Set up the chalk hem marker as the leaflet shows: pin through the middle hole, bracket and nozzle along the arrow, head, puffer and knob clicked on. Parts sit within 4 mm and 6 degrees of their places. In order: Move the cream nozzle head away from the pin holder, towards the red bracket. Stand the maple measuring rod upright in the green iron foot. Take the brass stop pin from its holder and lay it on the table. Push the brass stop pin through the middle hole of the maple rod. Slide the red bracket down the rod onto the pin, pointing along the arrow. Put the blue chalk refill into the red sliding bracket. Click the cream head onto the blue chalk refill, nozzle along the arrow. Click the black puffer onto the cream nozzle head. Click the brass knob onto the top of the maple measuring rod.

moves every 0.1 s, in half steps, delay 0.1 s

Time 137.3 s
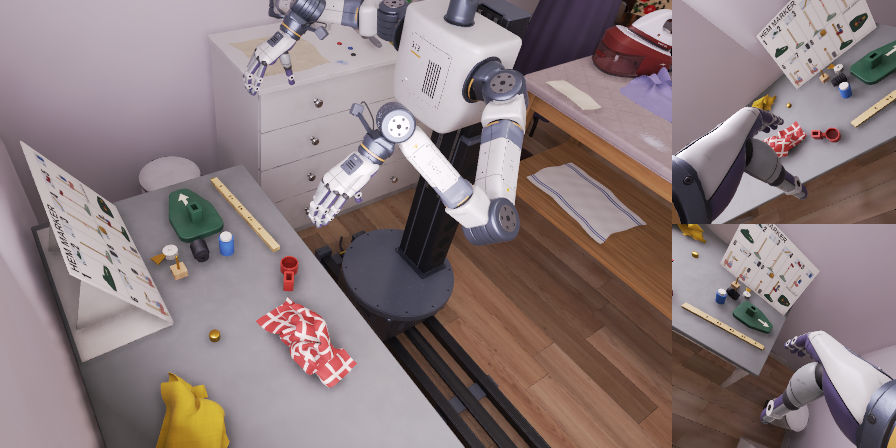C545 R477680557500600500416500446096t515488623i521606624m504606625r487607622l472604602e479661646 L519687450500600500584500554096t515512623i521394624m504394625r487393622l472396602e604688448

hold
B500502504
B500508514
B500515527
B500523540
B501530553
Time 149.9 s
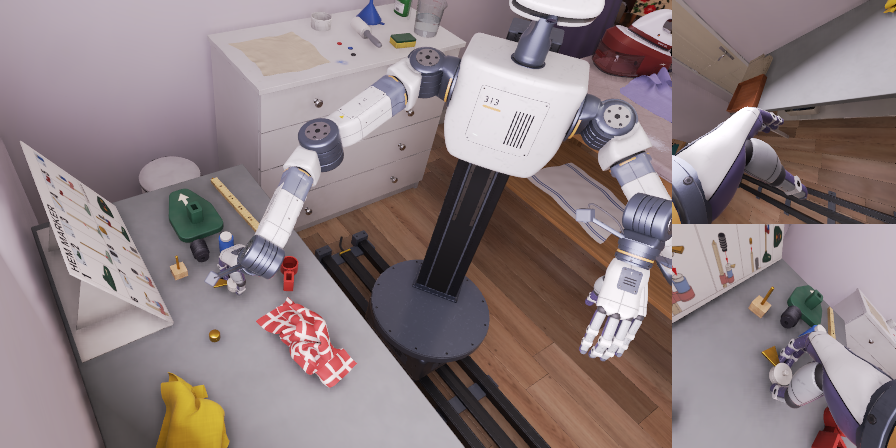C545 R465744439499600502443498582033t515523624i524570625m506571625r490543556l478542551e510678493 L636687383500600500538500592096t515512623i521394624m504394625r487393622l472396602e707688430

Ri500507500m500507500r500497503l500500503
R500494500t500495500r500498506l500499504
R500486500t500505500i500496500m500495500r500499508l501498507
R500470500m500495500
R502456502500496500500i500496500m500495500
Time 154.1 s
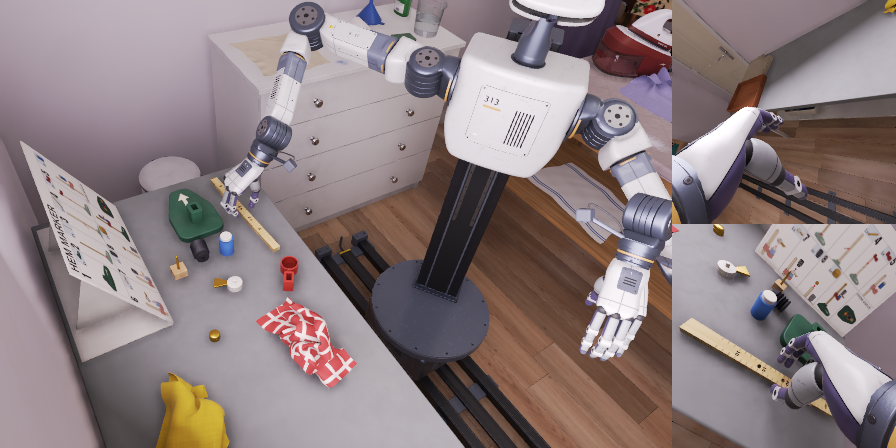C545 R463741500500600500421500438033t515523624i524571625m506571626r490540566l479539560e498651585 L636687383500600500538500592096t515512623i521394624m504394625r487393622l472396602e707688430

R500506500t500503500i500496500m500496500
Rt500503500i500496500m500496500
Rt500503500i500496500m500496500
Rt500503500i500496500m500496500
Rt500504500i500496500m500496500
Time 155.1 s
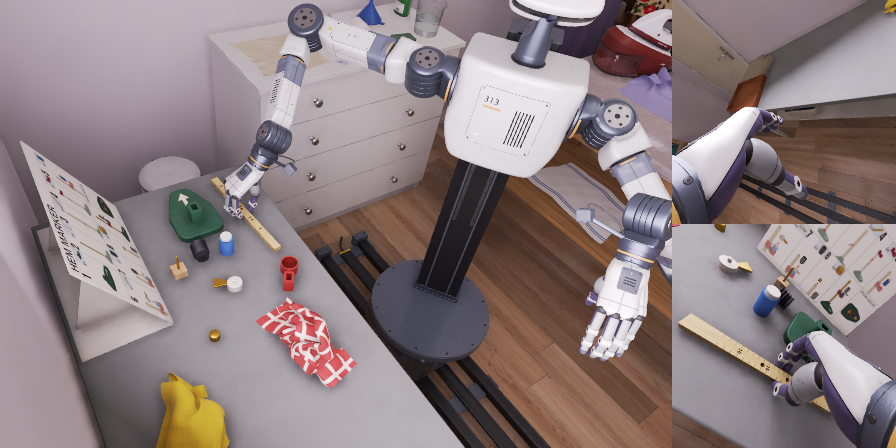C545 R463744500500600500421500438018t515527624i524560625m506561625r490540566l479539560e498651585 L636687383500600500538500592096t515512623i521394624m504394625r487393622l472396602e707688430

Rt501512497i499496499
Ri499494498m499493497r500500497l501501497
Rr500500497
Rl500500498
Rm500494498r500500497l500500498
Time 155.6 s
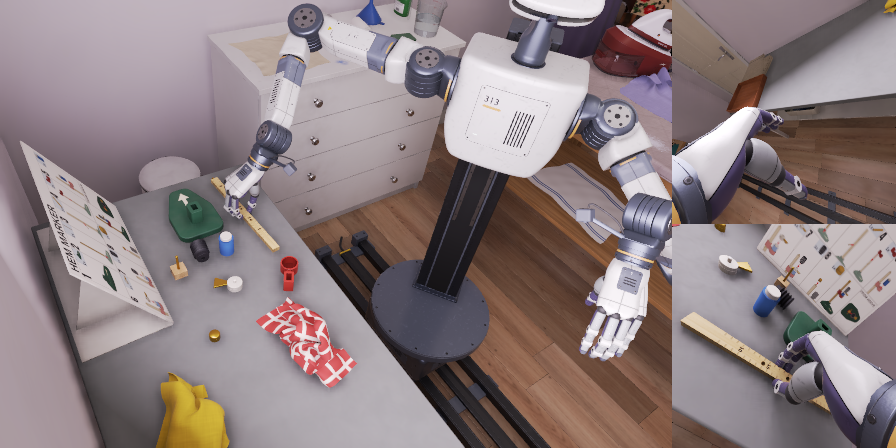C545 R463744500500600500421500438016t515530624i523561625m506561625r490540562l479540556e498651585 L636687383500600500538500592096t515512623i521394624m504394625r487393622l472396602e707688430

hold
Rr500501497l500501498
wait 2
R500498500r499501498l500501498
R500494500
R500490500
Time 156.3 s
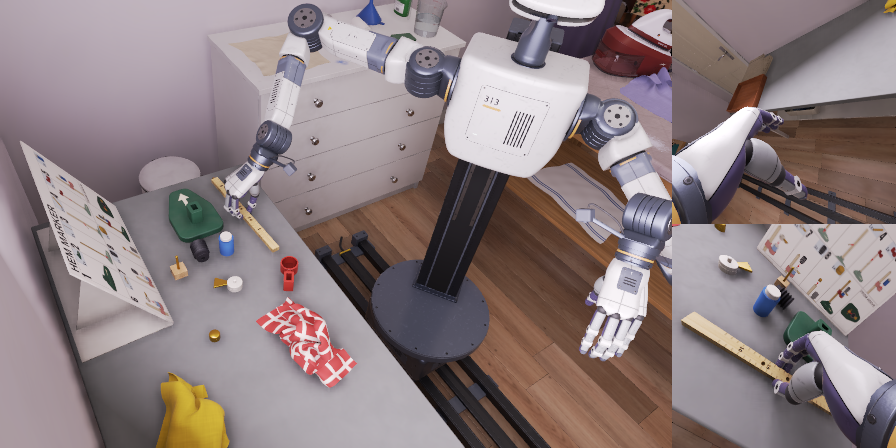C545 R463744500500600500421500438016t515530624i523561625m506560625r490541558l479541552e498651585 L636687383500600500538500592096t515512623i521394624m504394625r487393622l472396602e707688430

R500486500r500502499
R500476500500502498500
R500468498499504492500
R502464498498510486500
R502462496497514477500
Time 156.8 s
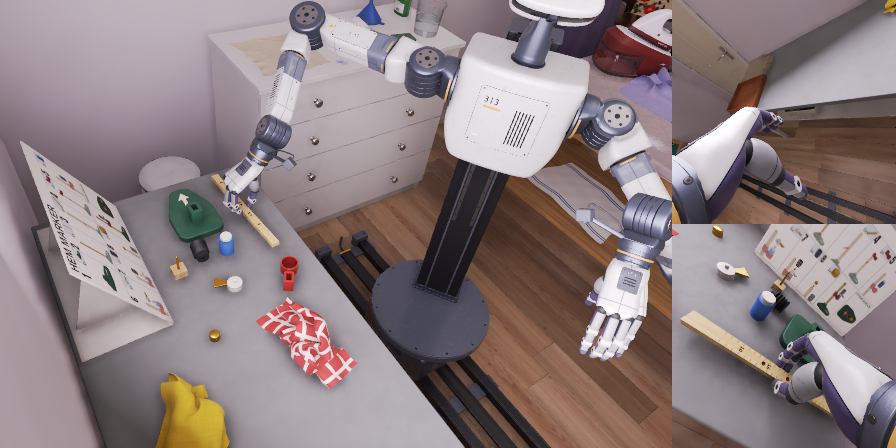C545 R463739500502600499421502439016t515530624i523561625m506561625r490543556l478542551e499650587 L636687383500600500538500592096t515512623i521394624m504394625r487393622l472396602e707688430

R505464495495518471500
R505466495494522469500
R505468495494522469500
R506468497496522467500e500510502
R504470497496522467500e500510500
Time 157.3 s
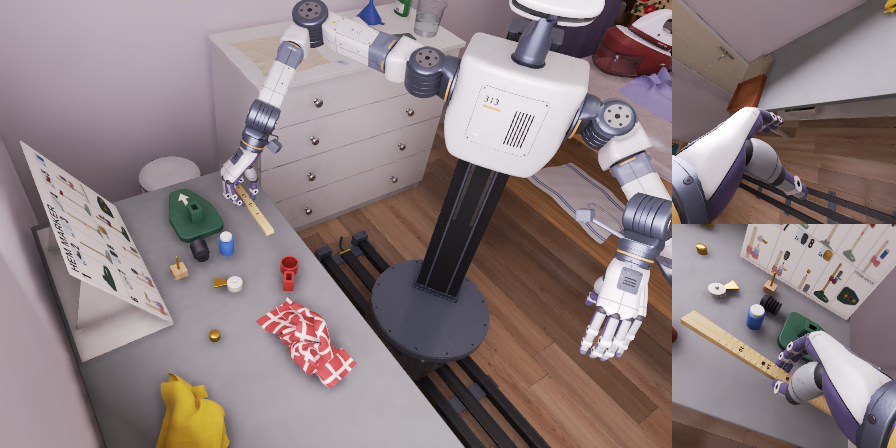C545 R465730499526596493414519453015t515530624i523561625m506561625r490543556l478542551e500649588 L636687383500600500538500592096t515512623i521394624m504394625r487393622l472396602e707688430

R505470495494522467500
R504472497494522467500
R505468495494522467500
R506470497496522467500
R506470497496522467500
